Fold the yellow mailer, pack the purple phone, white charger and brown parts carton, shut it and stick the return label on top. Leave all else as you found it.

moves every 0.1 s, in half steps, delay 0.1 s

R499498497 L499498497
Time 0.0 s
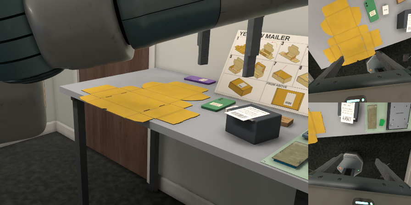C518 R539538428500600500554500416128e566483349 L495531547500600500554500416128e411477551

B500503501
B500512505
B499524511
B498536516
B498547520
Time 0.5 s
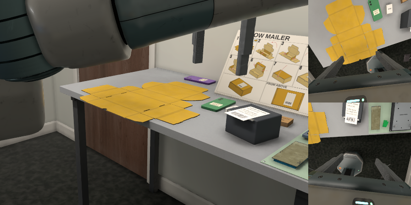C518 R536538436499600500556501417128e564483355 L489531553499600500556501417128e406477555

B498555523
B498560526
B497563528
B497565528
B497563528
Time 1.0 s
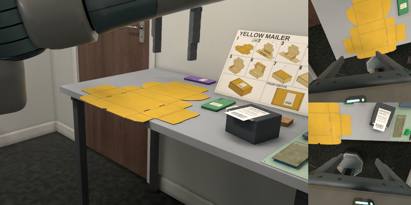C518 R508538477500600500564500423128e544483401 L449531589500600500564500423128e365477582

B497559527
B497553524
B498546520
B499536515
B499524510
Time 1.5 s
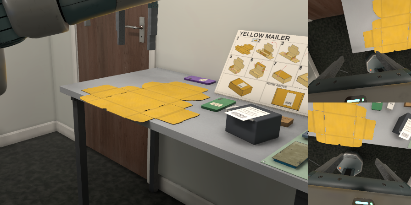C518 R484538506500600499570499429128e527483433 L416532613500600499570499429128e333477599

B500511505
hold
hold
hold
hold
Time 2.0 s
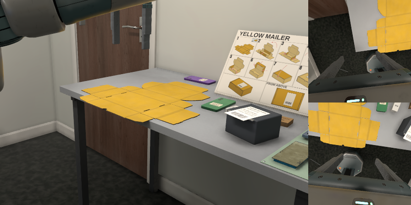C518 R483538508500600500571500429128e525483437 L414531614500600500571500430128e330477601

hold
hold
hold
hold
R505520517500500500476 L511520476500500500460
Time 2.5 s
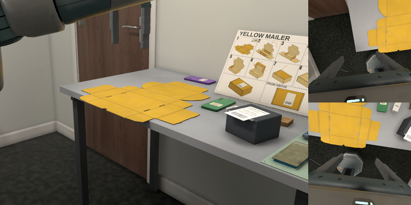C518 R482538509500600500571500430128e525483437 L413531615500600500571500430128e330477601

R508546539 L518548455500500500460
R512574563 L530576432499500497460
R516590580 L537594420499500497460
R517600589 L541602408497500497462e535532510
R519604591 L542606405
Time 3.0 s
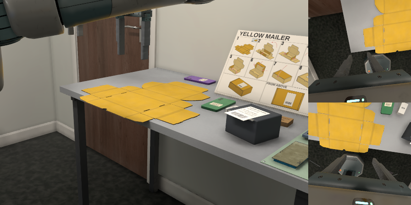C518 R484550520500600499571500429104e525489444 L418544604501600500571499430050e332481602

R519604591 L543606403497500497500
R519604591e477558572 L543606403497500497500
R519606591 L543608403497500497500
R519606591 L542608405497500497500e568544505
R516610586 L539612412e566550504
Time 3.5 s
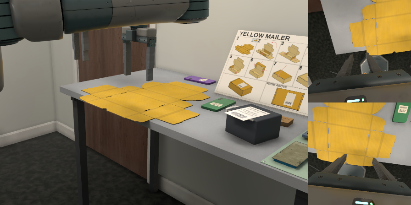C518 R488575542499600498571499429104e519505463 L429570583502600498571497430050e345490604

R516612576 L534614423497500497500e568554501
R510608555 L521608446
R507594534 L514590467
R503570516 L505556485
R502548505 L501526492
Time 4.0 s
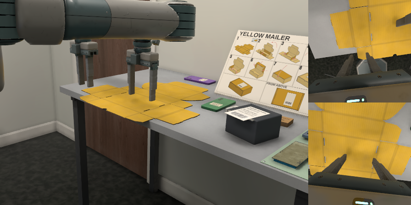C518 R490596553500600499571499430104e514517472 L433591572503600497571496430050e355500604

R500534500
R501526498
R499516497
hold
R499516497500500500500
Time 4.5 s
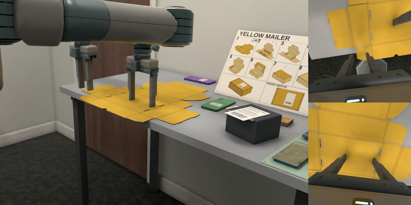C518 R491600553500600500571500430103e513519472 L433592572504600497571495430050e355501604

hold
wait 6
R499518497 L504520495
L505542491500502500500
R501520498 L508548490
L508536490
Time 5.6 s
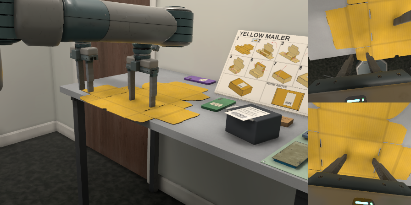C518 R491600553500600500571500430103e513519472 L434596571503600497571495430050e357504604

L510518489
L512508489
L510502489
L507500492
L505494493
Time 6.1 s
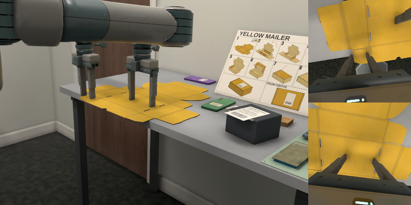C518 R491600553500600500571500430103e513519472 L436599569503600497571495429052e360506604

L505490493
L506480494
L507472492
L510464491
L510462491e503476499
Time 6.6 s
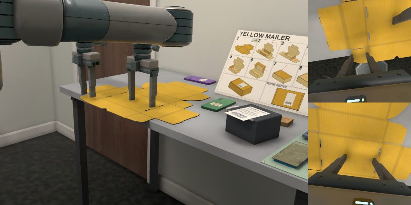C518 R491600553500600500571500430103e513519472 L436596568503600497571495429050e360504604

L513460488495500496500e498478499
L510466489491500490500
L497490503486500486500
L481516517483500483500
L477538522481500483500
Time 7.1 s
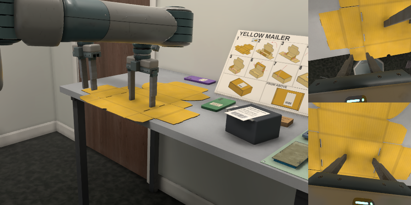C518 R491600553500600500571500430103e513519472 L438591567509599491570488430050e354503605

L484542516483500481500
L497532503488500487500
L507516492
L512492489492500493500
L512470489489500488500
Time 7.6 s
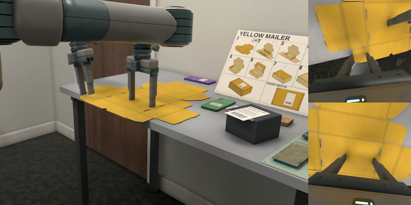C518 R491600553500600500571500430103e513519472 L436597569518597482568474432050e345510606

L512454489486498486500
L514446484488500487500
L524448474491500490500e503482499
L534452465
L542464458
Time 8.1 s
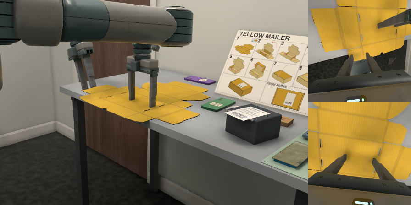C518 R491600553500600500571500430103e513519472 L439588566526593474566463434050e342508606

L548474453
L552488448
L553502447
L553518445503500503500
L552532448504500506500e593506482
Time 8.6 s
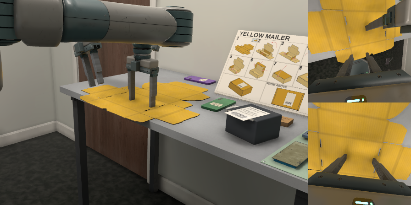C518 R491600553500600500571500430103e513519472 L448584557527593474566463434050e353506605

L546544455
L536552464
L521552478502500501500
L511540487
L506524496
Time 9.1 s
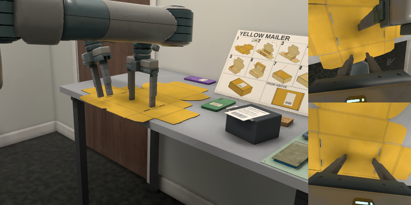C518 R491600553500600500571500430103e513519472 L457594548524594476567466434050e368511602

L500506500
L490478509
L478454520
L463440538
L454440554
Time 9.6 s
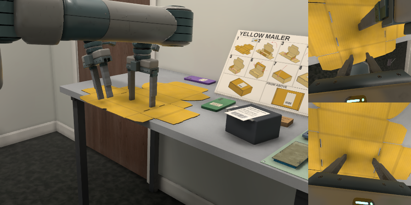C518 R491600553500600500571500430103e513519472 L455591550524594476567466433050e364508603

L461452582503500503500e441468511
L477466607506500506500e458468506
L503480630512500513500e494476500
L524490642516500516500e530484494
L544502647519500519500e564490487
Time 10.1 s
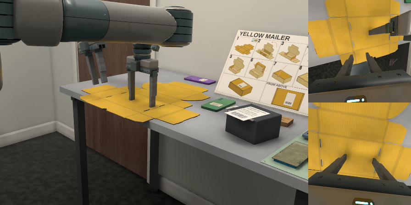C518 R491600553500600500571500430103e513519472 L450583570520596480568472432050e357503604

L559514644519500519500e590494479
L572526638519500519500e610510471
L581534630517500517500e621520462
L581538613516500514500
L573538594516500510500
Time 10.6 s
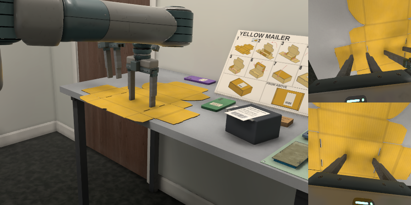C518 R491600553500600500571500430103e513519472 L463587599507599491570488430050e378504598

L549526560
L525514530508498503500
hold
L504502501
hold
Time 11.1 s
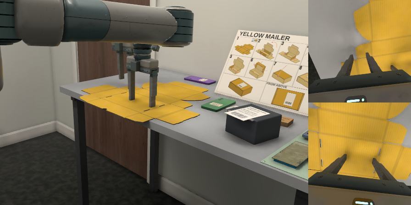C518 R491600553500600500571500430103e513519472 L471591609503600496571495430050e387507594

hold
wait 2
L500502500
hold
hold
L503526497
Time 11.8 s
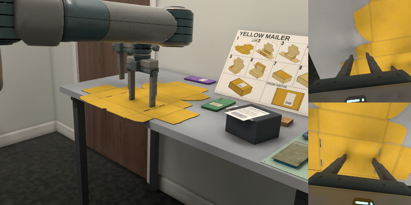C518 R491600553500600500571500430103e513519472 L471591609504600497571495430050e387507594

L506548494
L508556490
L510542491
L510524489
L510510489
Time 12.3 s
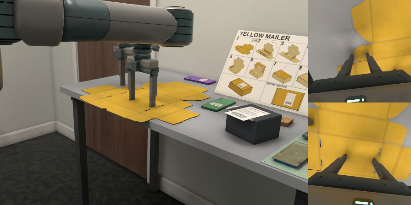C518 R491600553500600500571500430103e513519472 L472599608503600496571495430050e389512593

L510502491
L507500492
L507496492
L507490492
L507480492
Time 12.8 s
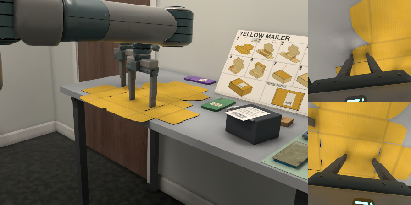C518 R491600553500600500571500430103e513519472 L473600607503600497571496430052e390512593

L508468490
L511462487
L514460484
L517460481494502494500
L517464481489502490500
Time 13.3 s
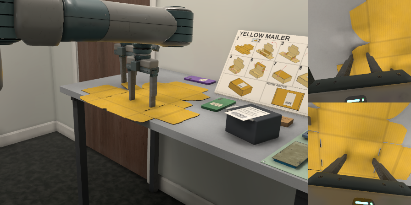C518 R491600553500600500571500430103e513519472 L474593606503600497571496430052e390508593

L504490495484502484500
R499520497 L488518509481500481500
L484540516479500480500
L487544512479500480500
L497532501
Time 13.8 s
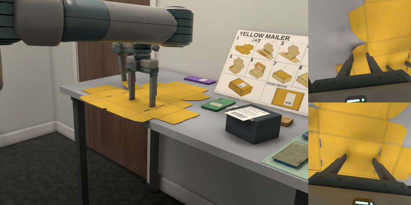C518 R491600553500600500571500430103e513519472 L474594607514598486569481431051e382514597

L505516493493500491500
L510490489493500491500
L510470489489500490500
L514454486486500486500
L518448479486500486500
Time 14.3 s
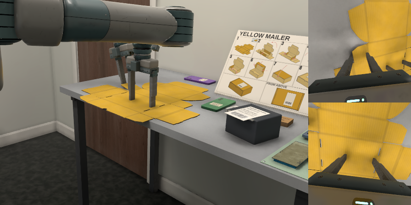C518 R491600553500600500571500429103e513519472 L474594607521595479568470433051e378516598

L528448469
L537452462
L544462454e537476485
L550474450
L551488446
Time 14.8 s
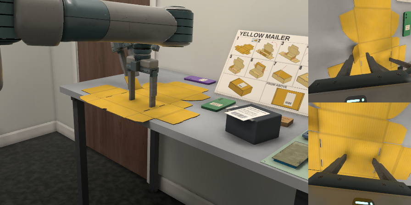C518 R491600553500600500571500429103e513519472 L481585600526593474566463434050e382512597

L553502447
L553518447501500503500
L552532448505500504500
L544548454
L534554463
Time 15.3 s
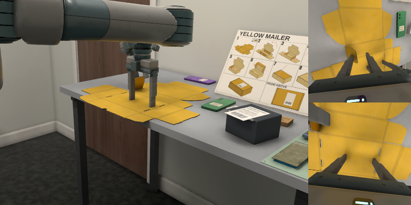C518 R491600553500600500571500429103e513519472 L490586590525594475566465434050e390512592

L521550476
L511540487500500500500
L504524495
L500508500
L490484509
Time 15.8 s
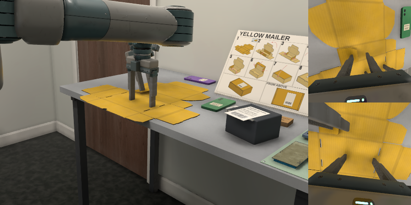C518 R491600553500600500571500429103e513519472 L495595585524594476567466433050e396517589

L480460521
L463442538
L445438548500500500500
L418450539503500503500
Re497516501 L396462525506500506500e413460543
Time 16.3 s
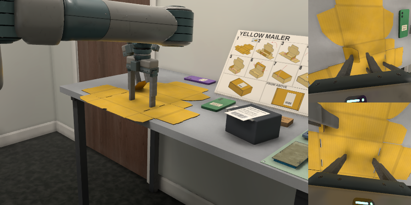C518 R491600553500600500571500429103e513519472 L490588590524594476567466434050e390513592

L373480500511500512500e400458543
L361490479514500515500e402458538
L356502458517500519500e409460529
L356512445516500521500e418466522
L363524432516500521500e431472516
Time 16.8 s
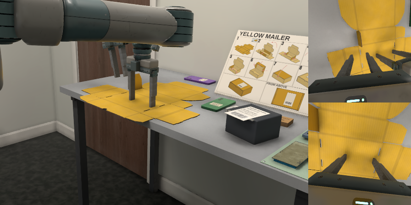C518 R491600553500600500571500429103e513519472 L465583591517597485569477431050e369504601

L372534425514502520500e447484511
L389540425513502517500e468492506
L409538432510500514500
L442528454
L471514475502500505500
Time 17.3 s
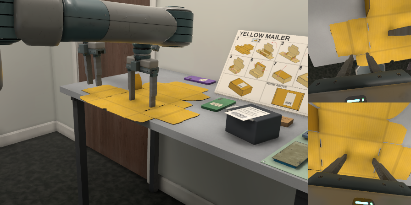C518 R491600553500600500571500429103e513519472 L438590575505600496571494430050e357500604

hold
hold
hold
hold
L501526496
L504548495
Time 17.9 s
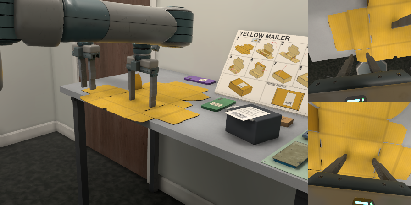C518 R491600553500600500571500429103e513519472 L436591573504600497571495429050e357501604

L505554493
L509540493
L510524489
L513510488
L510502489
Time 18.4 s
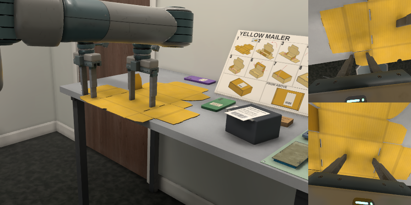C518 R491600553500600500571500429103e513519472 L437600572503600497571495430050e360505604

hold
L506496494
L506490494
L507480492
L507470492
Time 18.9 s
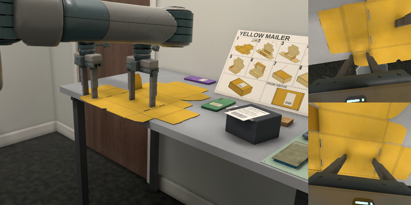C518 R491600553500600500571500430103e513519472 L437600571503600497571496430052e361505603

L510462489
L514460486e505476498
L517460483494500494500e501478498
L517464483489502490500e487488502
L504488495484502484500
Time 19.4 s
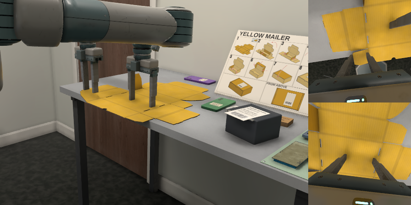C518 R491600553500600500571500430103e513519472 L439592570504600496571495430053e361500603

L490518511481500481500
L483540517480500478500
L486544514481500481500
L497532503486500486500
L507514492
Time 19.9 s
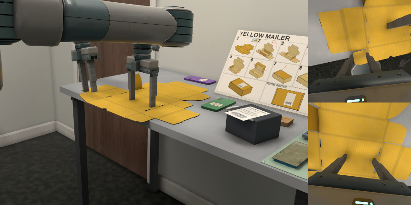C518 R491600553500600500571500430103e513519472 L437595571515598485569479431050e349507605

L510490489493500491500
L510470489489500490500
L513454488486500486500
L517448481486500486500
L526446473
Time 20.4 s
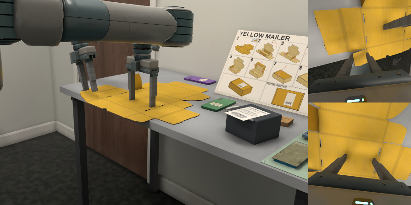C518 R491600553500600500571500430103e513519472 L439593570523594477567467433051e343509606

L534452463
L544462454e546480497
L548474449e557480495
L553488447
L553500445
